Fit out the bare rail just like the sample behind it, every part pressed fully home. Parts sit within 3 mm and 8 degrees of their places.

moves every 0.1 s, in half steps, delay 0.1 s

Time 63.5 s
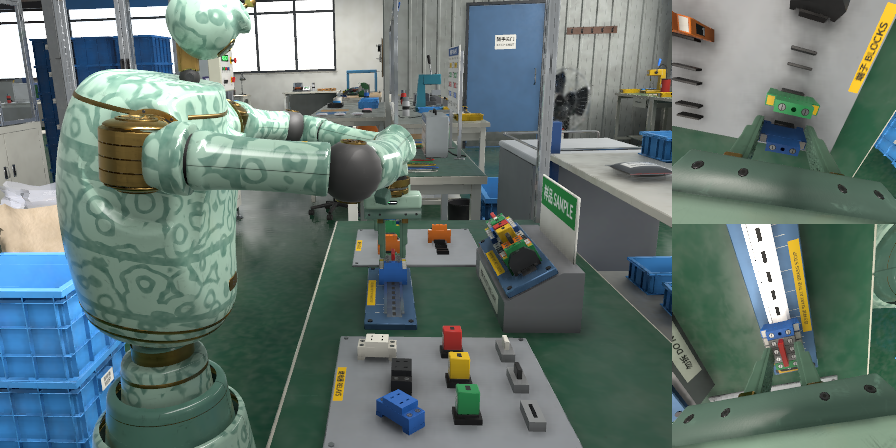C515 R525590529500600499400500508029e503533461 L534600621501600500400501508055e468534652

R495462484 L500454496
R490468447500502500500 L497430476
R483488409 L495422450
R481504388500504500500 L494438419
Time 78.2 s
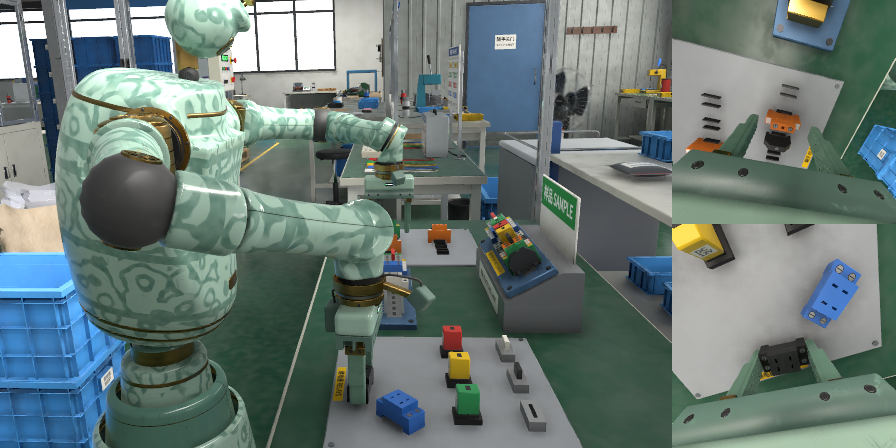C515 R504603427499600500480499402057e448526387 L529589575501600500400501508070e489532637

R501464514
R505464528500508500500
R509478541500516500500
R512490550500526500500
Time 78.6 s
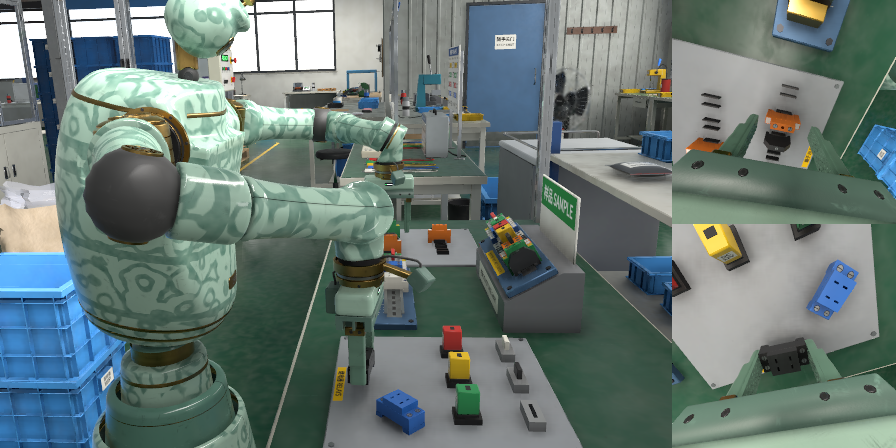C515 R505597433500600499473499404057e451524388 L529589575501600500400501508070e489532637

R512494554502534501500
R513496559502538501500
R514496567500538500500e556498526
R516498572500538500500
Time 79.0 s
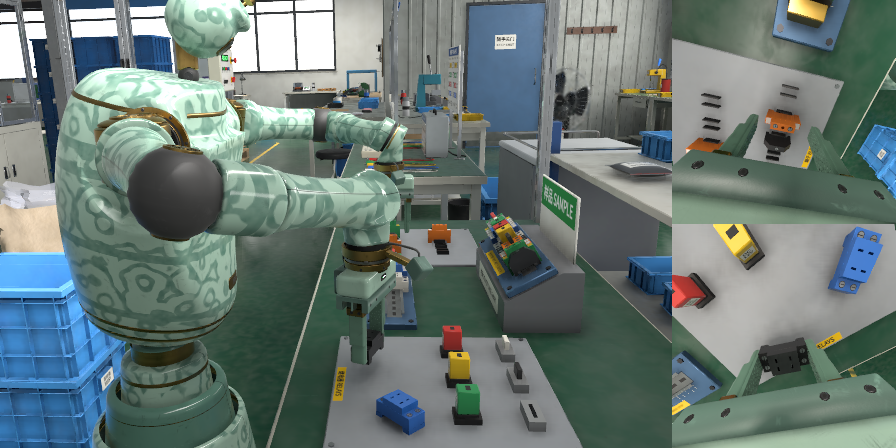C515 R508597444499600499451499413057e461525392 L529588575501600500400501508070e489532637

R517498573500538500500
R518500576501540498500
R518500576501540498500
R518500576501540498500
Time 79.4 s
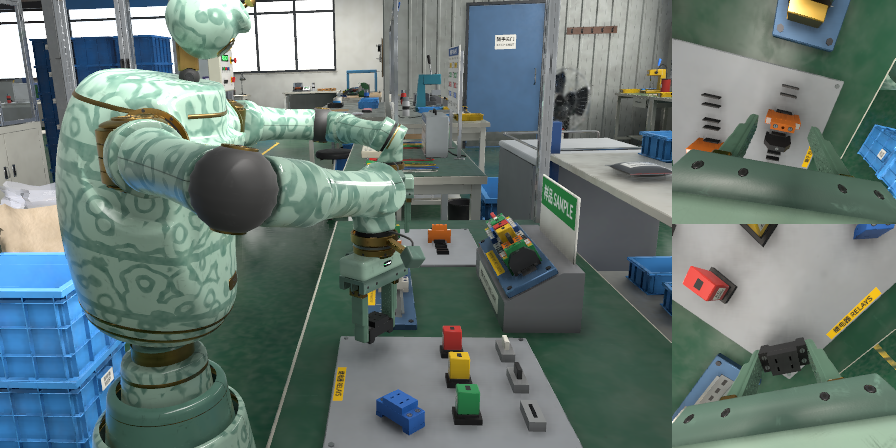C515 R512597460499600499428499430057e474527400 L529588575501600500400501508070e489532637

R516498575502538501500
R516498575502538501500
R516500575500540500500
R518500576501540498500
